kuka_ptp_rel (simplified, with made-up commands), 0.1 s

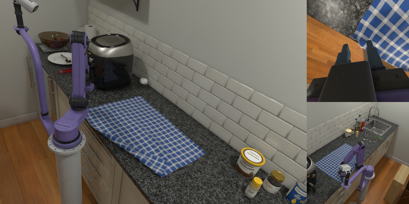R joints -42 -17 1 147 0 33 16, 201 258 73, 0 0 -100, 69 -72 0, 38. Camera -245 -765 809, 60 60 -53, 77 -62 16

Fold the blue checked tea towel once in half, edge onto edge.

PTP_REL {A1 -0.07, A2 -0.08, A3 0.04, A4 0.02, A5 0.01, A6 -0.06, A7 0.14}
